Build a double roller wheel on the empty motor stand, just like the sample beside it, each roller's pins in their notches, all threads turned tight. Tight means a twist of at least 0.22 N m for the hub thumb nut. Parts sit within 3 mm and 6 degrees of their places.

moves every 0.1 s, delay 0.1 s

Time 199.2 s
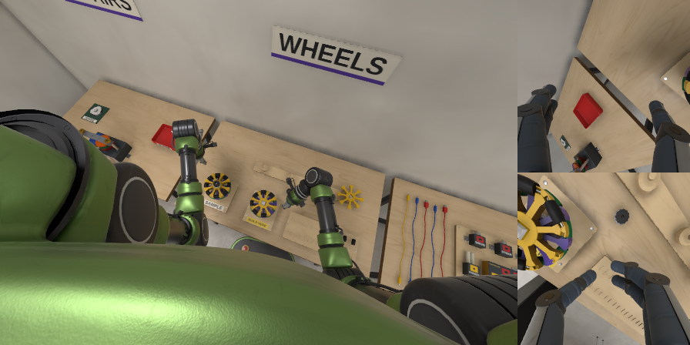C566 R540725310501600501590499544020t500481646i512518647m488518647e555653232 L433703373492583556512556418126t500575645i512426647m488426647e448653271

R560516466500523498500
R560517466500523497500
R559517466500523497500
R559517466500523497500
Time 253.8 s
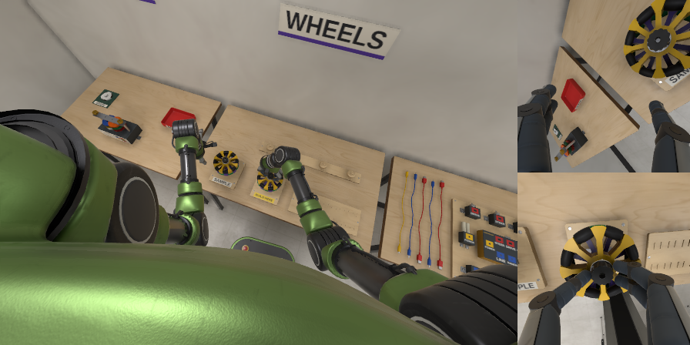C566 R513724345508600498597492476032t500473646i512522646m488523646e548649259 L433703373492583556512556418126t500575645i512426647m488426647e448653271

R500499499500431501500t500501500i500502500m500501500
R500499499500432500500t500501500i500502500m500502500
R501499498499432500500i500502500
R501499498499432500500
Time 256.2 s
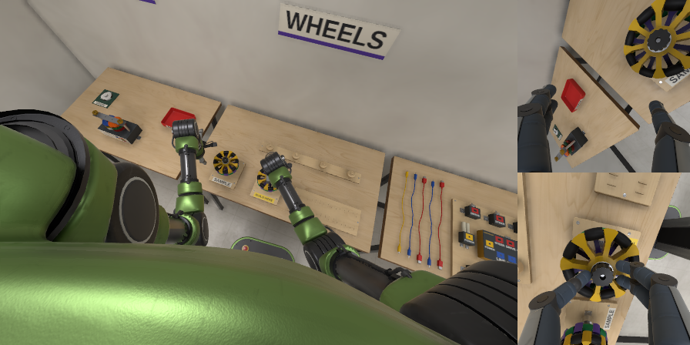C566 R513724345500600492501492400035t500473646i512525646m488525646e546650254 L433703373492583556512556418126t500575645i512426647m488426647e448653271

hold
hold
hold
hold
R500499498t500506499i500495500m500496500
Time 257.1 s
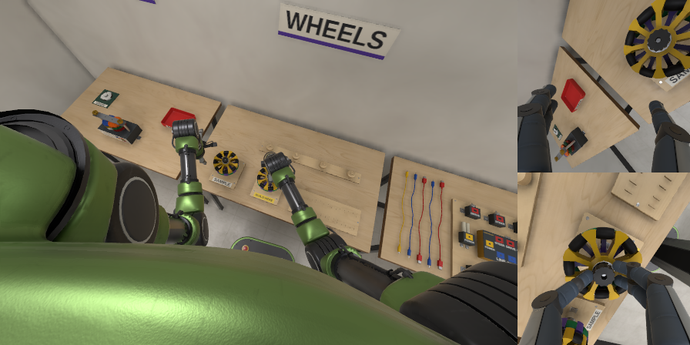C566 R513723346501600493516493402027t500477646i512520646m488521646e547650253 L433703373492583555512556418126t500575645i512426647m488426647e448653270

R501500498500525500500i500495500m500496500
R501499498500542500500i500501500m500496500
R501499499500556500500m500496500
R501499499501566500500t500503499i500498499m500499500
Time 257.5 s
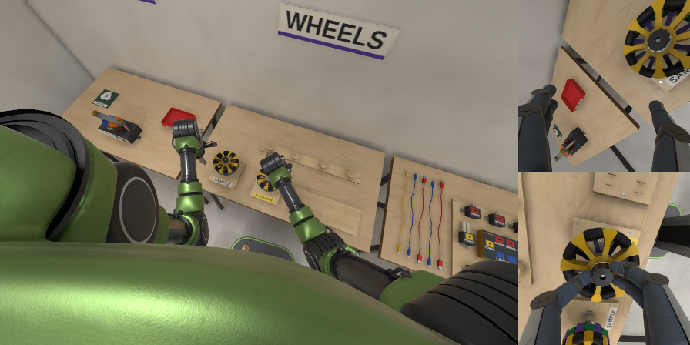C566 R513724345499600492482492402026t500475646i512518647m488518646e546650254 L433703373492583556512556418126t500575645i512426647m488426647e448653271

R502499499501570500500t500508498i500494499m500497499
R501499499501572500500
R501499499500572500500t500507498i500495499m500494498
R501499499500572500500t500507498i500494498m500493497
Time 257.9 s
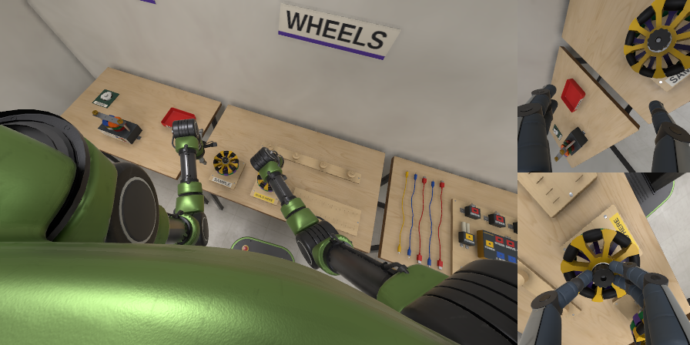C566 R514724345493600496415492449024t500477645i512516647m488519647e541647261 L433703373492583555512556418126t500575645i512426647m488426647e448653270

R501499499500572500500t500508498i500493498m500491497
R501499499500573500500t500509497i500492497
R501499499499573500500m500490496
R502499499499573500500
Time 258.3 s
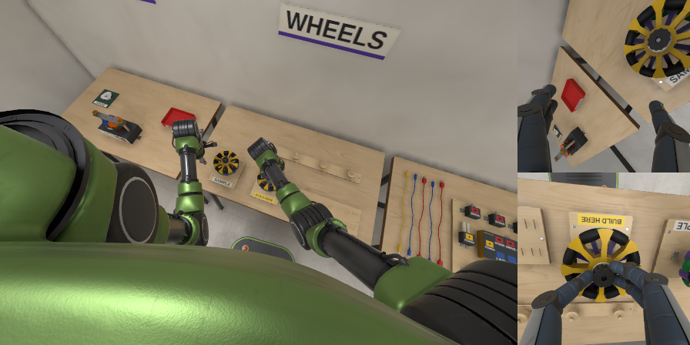C566 R514724345493600504406492533023t500478645i512516646m488519647e536641272 L433703373492583556512556418126t500575645i512426647m488426647e449653270

R502499499499572500500
R502499498499572501500i500491497
R502499498499573501500
R502499498500573501500
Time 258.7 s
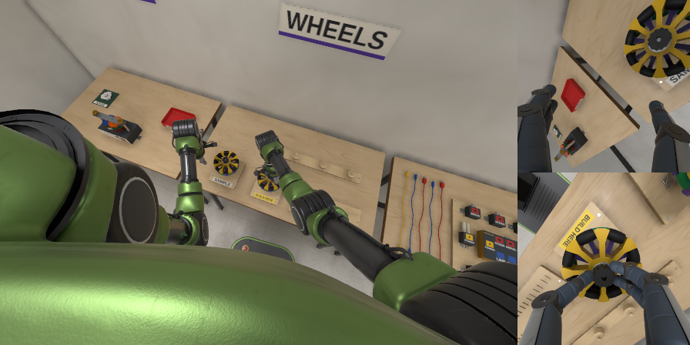C566 R514724345498600508464492593023t500478645i512516646m488519646e537637280 L434703372492583555512556418126t500575645i512426647m488426647e449653270

R502499498500573501500
R502499497500573501500
R502499497500573502500
R502499497500573502500
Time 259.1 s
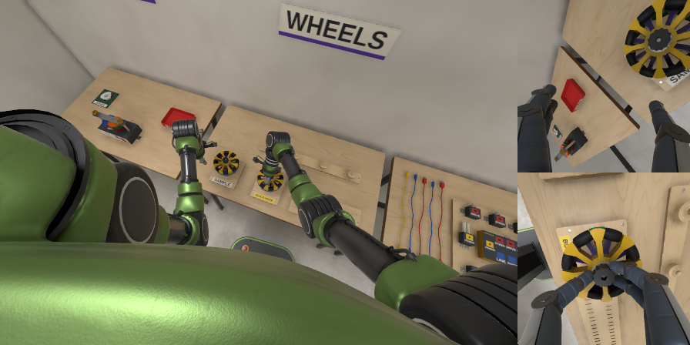C566 R514724345505600507549492587023t500478645i512517647m488519646e542639278 L434703372492583555512556418126t500575645i512426647m488426647e449653270

R501499497500573502500
R501499497501573502500
R501499497501573501500
R501499497501573501500
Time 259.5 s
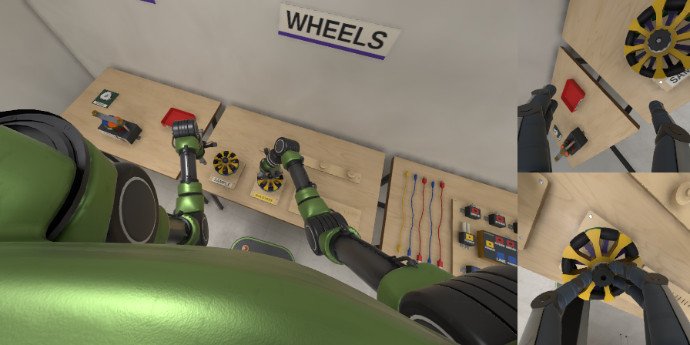C566 R514724345508600501598492518023t500477645i512516646m488518646e547645267 L433703372492583555512556418126t500575645i512426647m488426647e448653269

R500499497501573501500m500493498
R500499497502570501500
R500499498502565501500
R499499498502551501500
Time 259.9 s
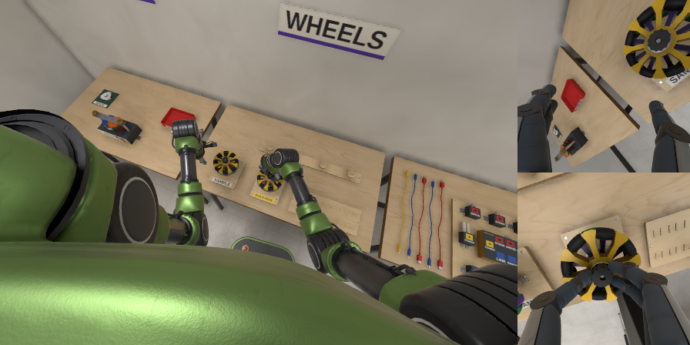C566 R514724345507600494577491437023t500476645i512515646m488517646e548649257 L433703372492583555512556418126t500575645i512426647m488426647e448653270

R499498499502530501500
R499498499502513501500
hold
hold
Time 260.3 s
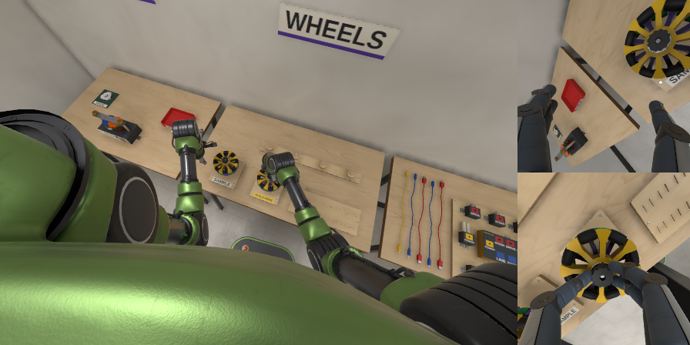C566 R514724345504600493550492414023t500476645i512515646m488517646e548650253 L433703372492583556512556418126t500575645i512426647m488426647e448653270

hold
R499499499501494500500t500505499i500496499m500497499
R499499499501486500500t500499500i500499500m500499500
R499499498500469500500t500498500i500501500m500502500
R499499498500453501500t500498500i500503500m500503500
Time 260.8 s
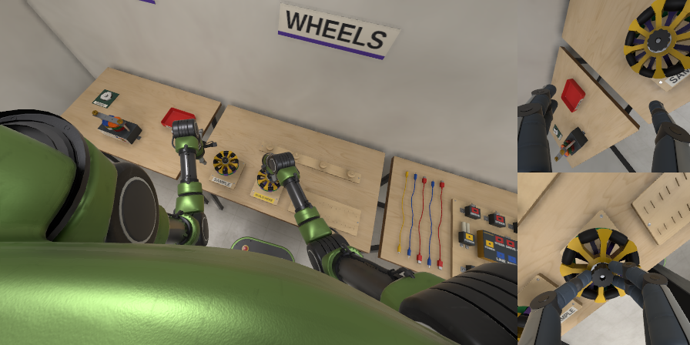C566 R514724345505600494555492417024t500476645i512515647m488517646e548650253 L433703372492583556512556418126t500575645i512426647m488426647e448653270

R498499498500440501500t500497500i500504500m500504500
R499499499501435501500
R499498500501432501500
R500499500500432501500t500502500
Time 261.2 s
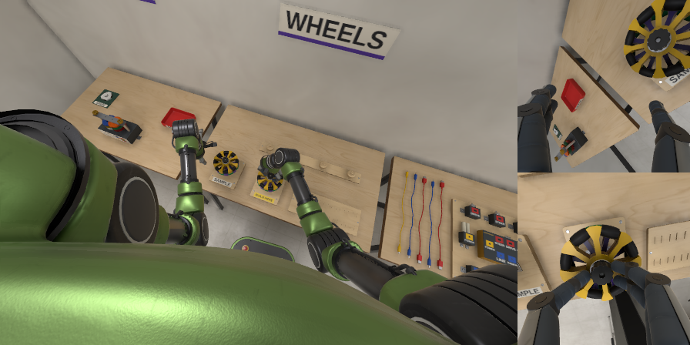C566 R513724345508600497594492466031t500472645i512519647m488521646e548649259 L433703373492583556512556418126t500575645i512426647m488426647e448653271

R500498499500431501500t500503500
R500499499499432500500
R500499498499432500500t500502500i500499499
R501499498499432500500
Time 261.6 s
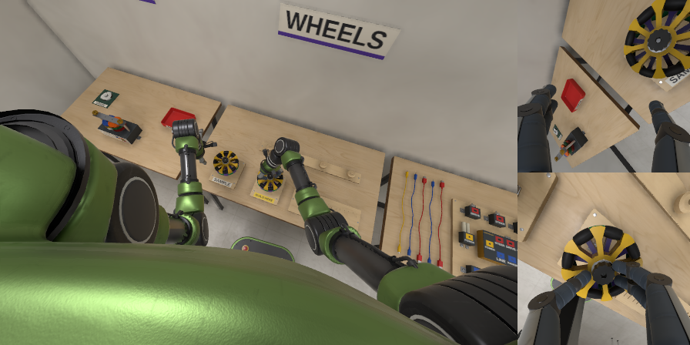C566 R513724345506600504588492547030t500474645i512520647m488522646e546644270 L433703373492583555512556418126t500575645i512426647m488426647e448653270

R501498498499431500500
R501498498500431500500
R501498498500431500500
R501499498500432499500i500498500
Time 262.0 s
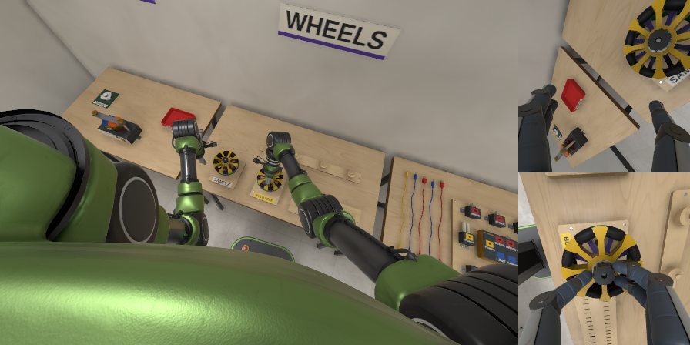C566 R514724345501600508524492597029t500475645i512521646m488522646e541639279 L433703372492583555512556418126t500575645i512426647m488426647e448653270

R501499498499432499500
R501499498500432499500i500497500
R501499499500431499500i500497499
R501499498500431499500i500497499
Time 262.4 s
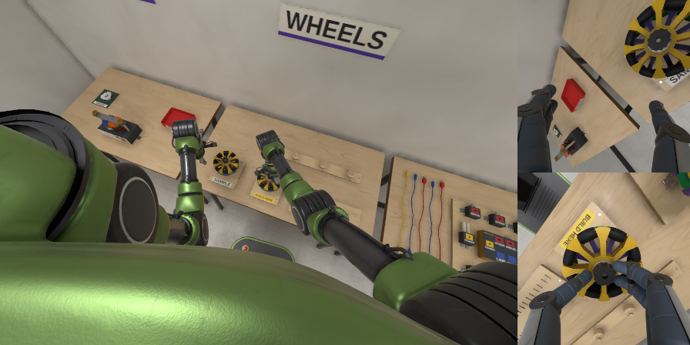C566 R514724345496600506445492583029t500475645i512521647m488522646e536637280 L433703372492583555512556418126t500575645i512426647m488426647e448653270

R501499499500431499500
R501500499500432499500
R502500499500432500500
R501499499500432500500
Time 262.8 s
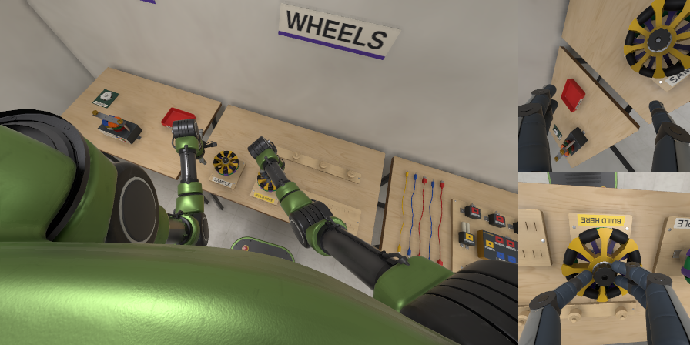C566 R514724345493600501401493515029t500475645i512519646m488522646e536641272 L433703372492583555512556418126t500575645i512426647m488426647e448653270

R501499499501431500500
R501499500501431500500i500499500
R501499499501432500500i500501500
R500499499501432500500
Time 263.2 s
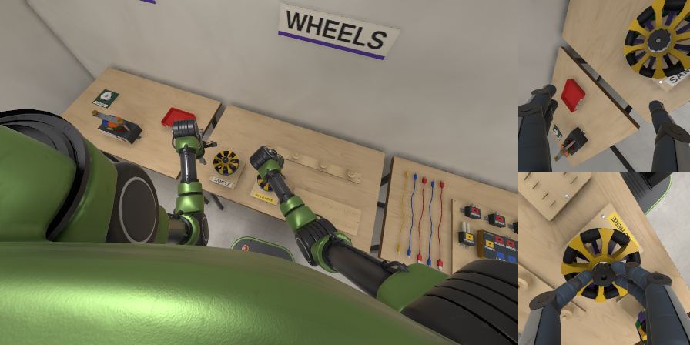C566 R514724345494600495423492437028t500475645i512519646m488522646e541647261 L433703373492583556512556418126t500575645i512426647m488426647e448653270

R500499499501435500500i500502500m500501500
R500499500501437500500i500503500m500502500
R500499500502450500500
R501499500502470500500
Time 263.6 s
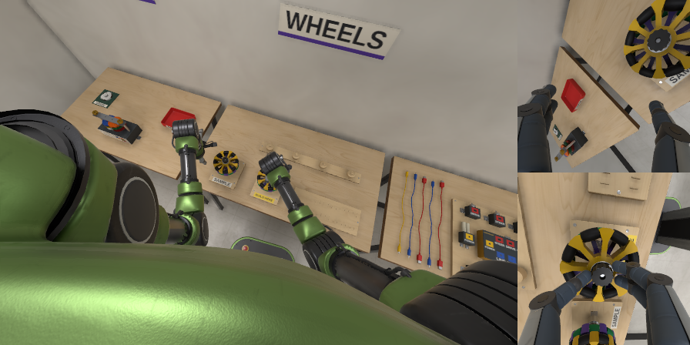C566 R513724345500600492492492401030t500474645i512520646m488522646e546650254 L433703373492583556512556418126t500575645i512426647m488426647e448653271

hold
R501500499t500499500i500503500m500501500
hold
Ri500503500m500501500
